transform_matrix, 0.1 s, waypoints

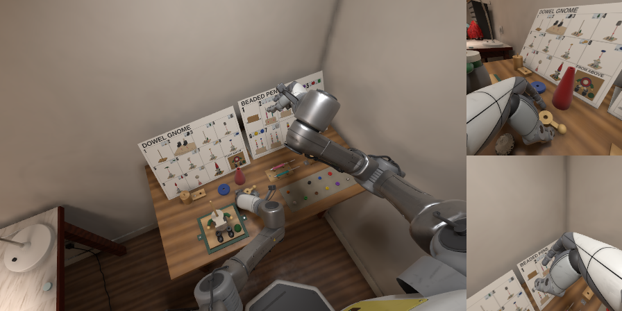R 631 -320 443, 60 29 -75, 42 -91 -1, 17, tips 15 27 134, 16 74 135, 7 47 80, -11 44 72. L 599 -171 18, 50 -41 -76, -64 -77 0, 27, tips 14 -20 134, 16 -78 135, 7 -47 79, -11 -43 71. Camera 239 44 983, 48 -24 -84, -56 -82 -9
right matrix: 0.678 0.424 0.601 0.631 0.310 -0.906 0.289 -0.320 0.667 -0.009 -0.745 0.443; gripper: 0.017; thumb: 0.015 0.027 0.134; index: 0.016 0.074 0.135; middle: 0.007 0.047 0.080; ring: -0.011 0.044 0.072
left matrix: 0.587 -0.640 0.495 0.599 -0.489 -0.768 -0.413 -0.171 0.645 0.000 -0.764 0.018; gripper: 0.027; thumb: 0.014 -0.020 0.134; index: 0.016 -0.078 0.135; middle: 0.007 -0.047 0.079; ring: -0.011 -0.043 0.071

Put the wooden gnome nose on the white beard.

right matrix: 0.677 0.428 0.598 0.632 0.315 -0.904 0.291 -0.321 0.665 -0.008 -0.747 0.443; gripper: 0.018; thumb: 0.014 0.027 0.134; ring: -0.011 0.043 0.071
left matrix: 0.590 -0.641 0.491 0.598 -0.491 -0.768 -0.412 -0.171 0.641 0.002 -0.768 0.018; gripper: 0.029; thumb: 0.013 -0.020 0.134; index: 0.016 -0.082 0.136; middle: 0.007 -0.047 0.080; ring: -0.011 -0.043 0.072
